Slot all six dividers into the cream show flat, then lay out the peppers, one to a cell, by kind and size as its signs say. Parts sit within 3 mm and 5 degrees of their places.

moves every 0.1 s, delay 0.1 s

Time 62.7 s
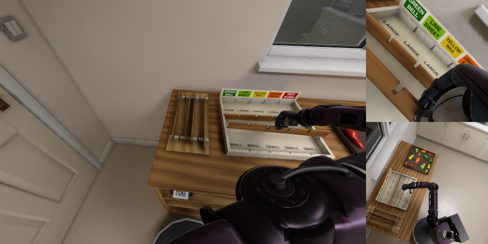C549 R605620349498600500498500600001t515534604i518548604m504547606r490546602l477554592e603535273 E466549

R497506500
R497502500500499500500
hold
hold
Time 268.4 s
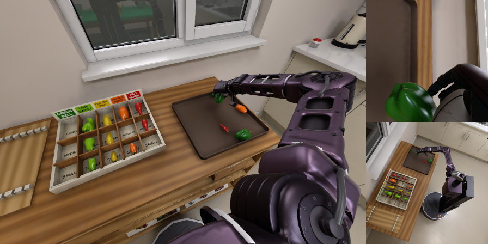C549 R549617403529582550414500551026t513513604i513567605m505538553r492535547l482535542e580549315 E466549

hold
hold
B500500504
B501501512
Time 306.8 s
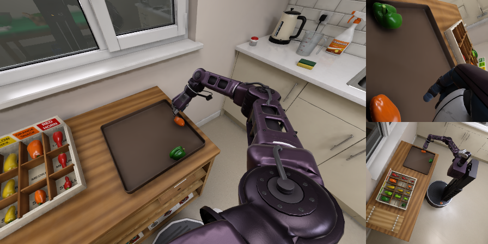C549 R493623373478595523427500431027t512512604i513567606m505537562r492534555l482533550e555568329 E466549

R494527493500508500500
R496525495
R497520496500502500500
R496510496
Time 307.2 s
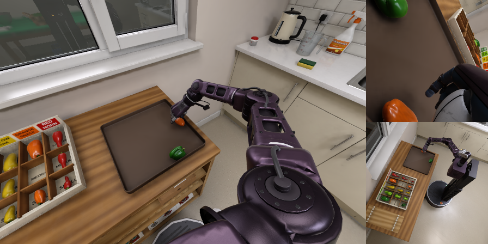C549 R491633372480595525422500438036t513506604i513572606m505537562r492534555l482533550e555571328 E466549

R493503494
R490499492
R489499490
R490497491
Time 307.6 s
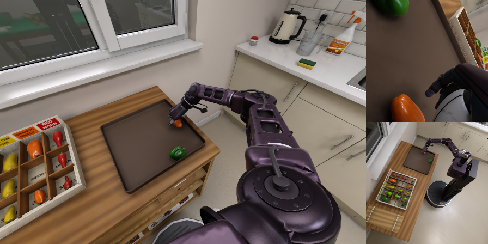C549 R488634369480595525422500438036t512506604i513572606m505537562r492534555l482533550e554572328 E466549

R493495493
R499488498
R505483502
R508484504
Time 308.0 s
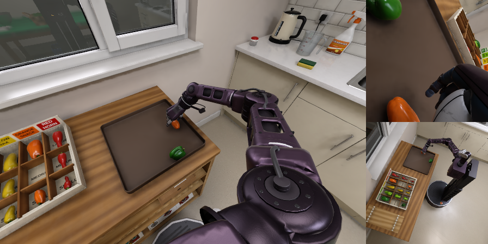C549 R487631368480595525422500438036t512506604i513572606m505537562r492534555l482533550e555571328 E466549

R507488503
R504493502
hold
hold
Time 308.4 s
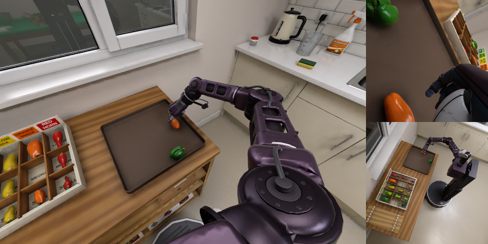C549 R489627369480595525422500438036t512506604i513572606m505537562r492534555l482533550e557569327 E466549

hold
hold
hold
hold
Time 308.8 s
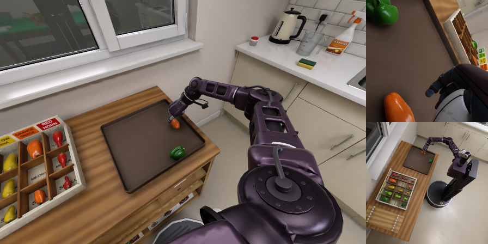C549 R489627369480595525422500438036t512506604i513572606m505537562r492534555l482533550e557569327 E466549

hold
hold
hold
hold
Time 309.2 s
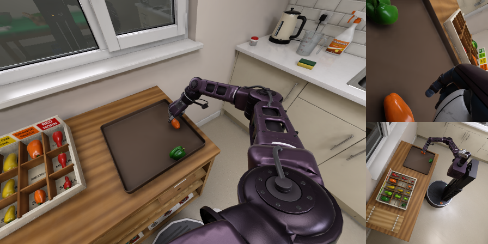C549 R489627369480595525422500438036t512506604i513572606m505537562r492534555l482533550e557569327 E466549

hold
hold
hold
hold
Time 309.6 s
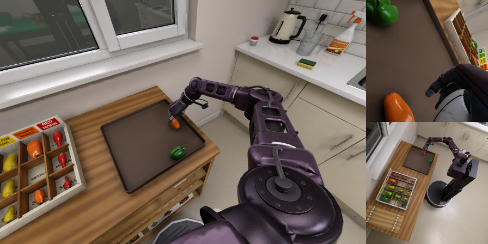C549 R489627369480595525422500438036t512506604i513572606m505537562r492534555l482533550e557569327 E466549

hold
hold
R500501499501504500500
R500503499501507500500
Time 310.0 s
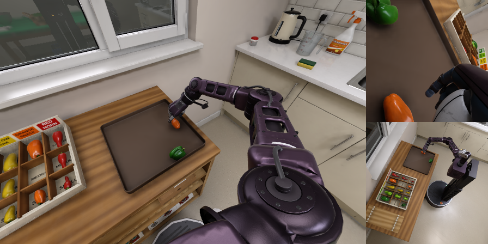C549 R489627369480595525421500438036t512506604i513572606m505537562r492534555l482533550e557569327 E466549

R501507499500510500500
R501511500500511500500
R501515500500508500500
R500518499
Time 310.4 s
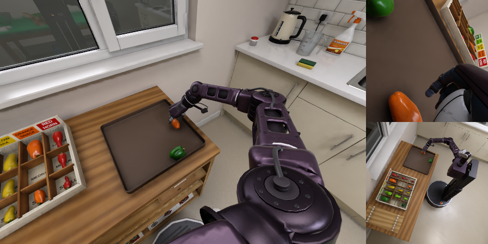C549 R490631370484595528414500449036t512506604i513572606m505537562r492534555l482533550e559570326 E466549

R499517499500501500500
R499515499
R500508499
hold
